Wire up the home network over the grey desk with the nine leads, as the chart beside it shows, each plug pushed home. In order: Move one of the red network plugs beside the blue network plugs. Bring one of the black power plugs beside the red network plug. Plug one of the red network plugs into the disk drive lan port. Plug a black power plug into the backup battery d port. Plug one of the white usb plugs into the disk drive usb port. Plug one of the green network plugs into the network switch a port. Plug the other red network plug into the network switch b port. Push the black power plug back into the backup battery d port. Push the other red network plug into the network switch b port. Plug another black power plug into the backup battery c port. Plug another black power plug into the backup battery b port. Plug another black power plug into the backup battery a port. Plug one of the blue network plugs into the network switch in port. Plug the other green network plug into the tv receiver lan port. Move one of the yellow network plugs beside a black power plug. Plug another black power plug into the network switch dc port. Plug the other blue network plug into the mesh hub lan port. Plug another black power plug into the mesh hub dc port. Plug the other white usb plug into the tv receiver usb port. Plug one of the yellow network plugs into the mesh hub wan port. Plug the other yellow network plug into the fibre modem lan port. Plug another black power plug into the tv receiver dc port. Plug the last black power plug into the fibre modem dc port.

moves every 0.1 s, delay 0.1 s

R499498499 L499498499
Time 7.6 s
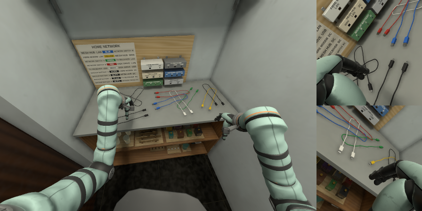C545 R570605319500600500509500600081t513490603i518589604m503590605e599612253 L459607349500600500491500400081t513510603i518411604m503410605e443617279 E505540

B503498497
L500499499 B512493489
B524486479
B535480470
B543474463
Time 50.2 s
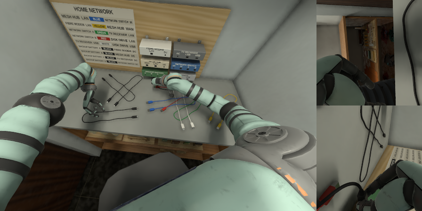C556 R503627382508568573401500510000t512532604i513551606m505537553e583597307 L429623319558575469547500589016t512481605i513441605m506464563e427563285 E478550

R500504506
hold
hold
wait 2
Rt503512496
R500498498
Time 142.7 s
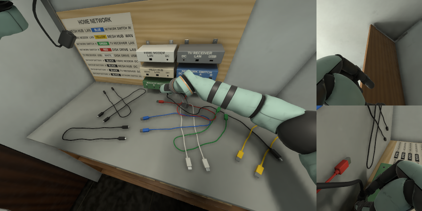C545 R505588364519572567404500527001t514530604i514549605m506538553e572554278 L481479324539479590421542544016t513481604i513441605m505464562e381525274 E517527

R501498501
R501498501
R502498501
R502498501
hold
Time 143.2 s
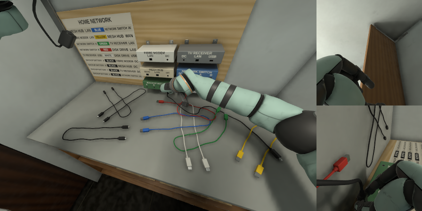C544 R506587365519572567404500527001t514530604i514549605m506538553e571554278 L481479324539479590421542544016t513481604i513441605m505464562e381525275 E517527

hold
hold
R502499501t501513495i501487495
R503499502t502519492i503481491
R504499502t501520492i503480491
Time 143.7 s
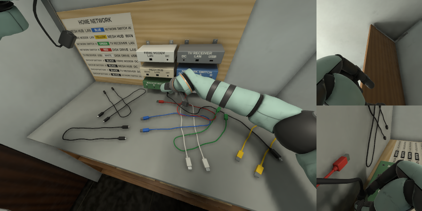C544 R506587366519572567404500527001t515530604i513549605m506538553e571554279 L481479324539479590421542544016t513481604i513441605m505464562e381525275 E517527

R504500503t501520492
R504500503
R504500503
R504499503i502479491
hold
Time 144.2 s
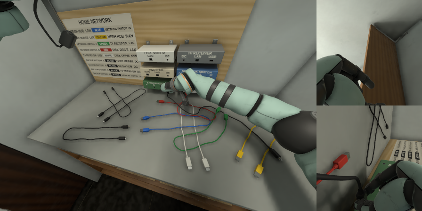C544 R506588367519572567404500527000t516531604i516549605m506538553e570555279 L481479324539479590421542544016t513481604i513441605m505464562e381525275 E517527

hold
hold
hold
hold
hold
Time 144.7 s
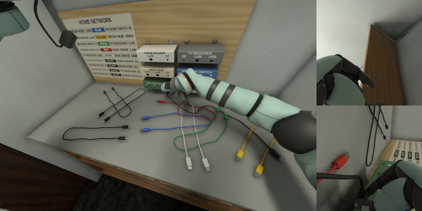C544 R506588367518572567404500526000t516531604i513550606m506538553e570555279 L481479324539479590421542544016t513481604i513441605m505464562e381525275 E517527

R505500503t499520491i505477489
R506500504t499521491i505476488
R506499505
R507499505
R507500506
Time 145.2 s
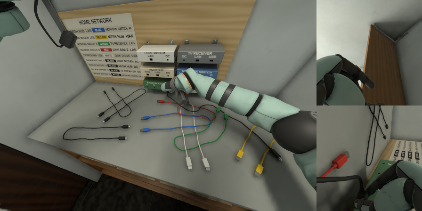C544 R506587367518572567404500526000t516531604i513549605m506538553e570555279 L481479324539479590421542544016t513481604i513441605m505464562e381525276 E517527

R507500506
R505500504
hold
Rt498521491
hold
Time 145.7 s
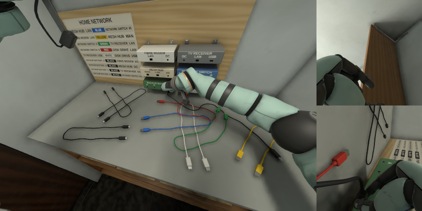C544 R507588368518572567404500526000t516531604i513549605m506538553e570555279 L481479324539479590421542544016t513481604i513441605m505464562e381526276 E517527

hold
R504500501
R502499499
R501499497
R500498496
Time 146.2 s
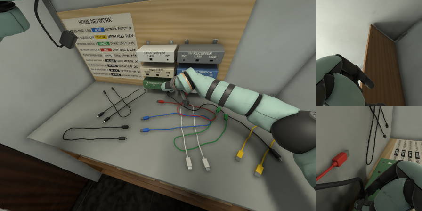C544 R506587368519572567404500527000t515531604i513549605m506538553e570555279 L481480325539479590421542544016t513481604i513441605m505464562e381525275 E517527

R500498496
hold
hold
hold
Rt499517493i503481492
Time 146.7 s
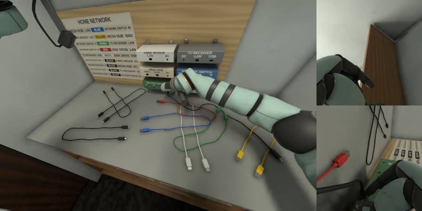C545 R506587367519572567404500527000t514531604i513549605m506538553e570554278 L481479324539479590421542544016t513481604i513441605m505464562e381525274 E517527

Rt500506498i501493498
Rt500499500i499501500
Rt501499500
Rt501498500i499502500
Rt501498500i499502500
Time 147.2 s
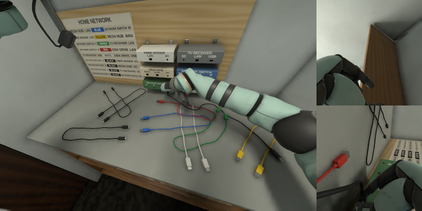C545 R506587367519572567404500527003t513529604i514551606m506538553e570554278 L481479324539479590421542544016t513481604i513441605m505464562e381525274 E517527

Rt501494500i499505500m500500501
Rt500492500i499507500m500499505
Rm500500504
Rt499496500m500500505
Rm499500505
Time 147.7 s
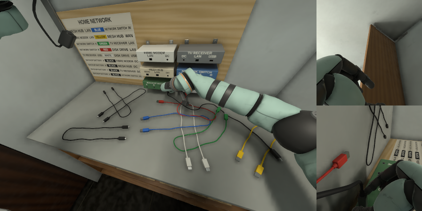C545 R506587367519572567404500527015t513521604i513558606m506537557e570554278 L481479324539479590421542544016t513481604i513441605m505464562e381525274 E517527

hold
hold
Rm500500502
R500497498
R500491495
R499484491
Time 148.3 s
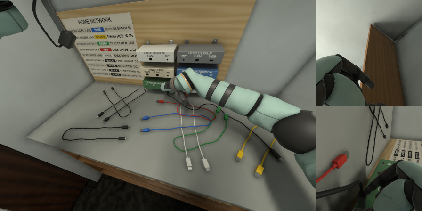C545 R506587366519572567404500527016t513520604i513559606m505537562e570554278 L481479324539479590421542544016t513481604i513441605m505464562e381525274 E517527

R496479482
R494477475
R495480477
R496485483e505489499
R498492491
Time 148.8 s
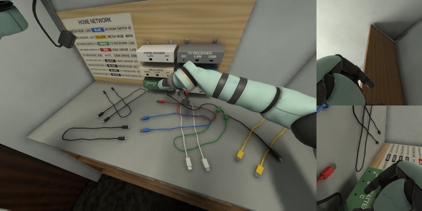C544 R503577357519571567404500527016t513520604i513559606m505537563e575549278 L481479324539479590421542544016t513481604i513441605m505464562e381525275 E517527

hold
hold
hold
R502498495500495500500 L501498498
R504498491499489500500
